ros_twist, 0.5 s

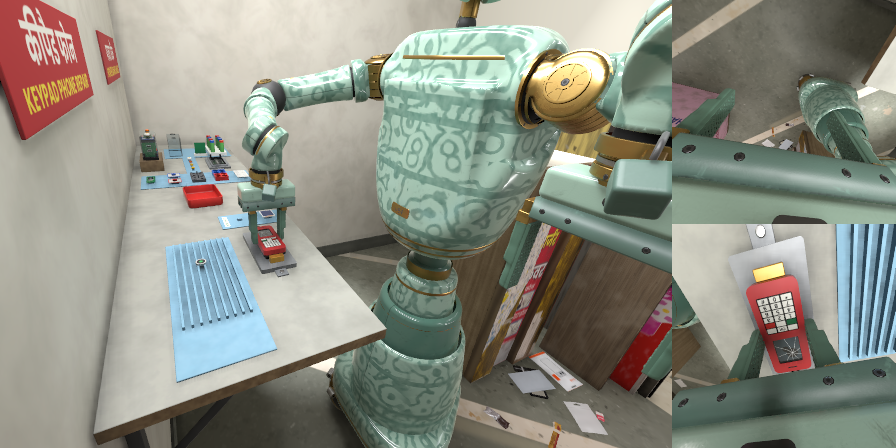R 443 -98 37, 0 0 -100, 100 -5 0, 48. L 341 427 198, 0 0 -100, 0 -100 0, 110. Base. Camera 650 499 373, -49 -76 -43, -86 51 8

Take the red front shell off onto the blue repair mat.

right_twist: {linear: {x: 0.003, y: 0.012, z: 0.049}, angular: {x: 0.00, y: 0.00, z: 0.00}}
right_gripper: {position: 0.038}
left_twist: {linear: {x: 0.000, y: 0.000, z: 0.000}, angular: {x: 0.00, y: 0.00, z: 0.00}}
left_gripper: {position: 0.110}
cmd_vel: {linear: {x: 0.000, y: 0.000}, angular: {z: 0.000}}
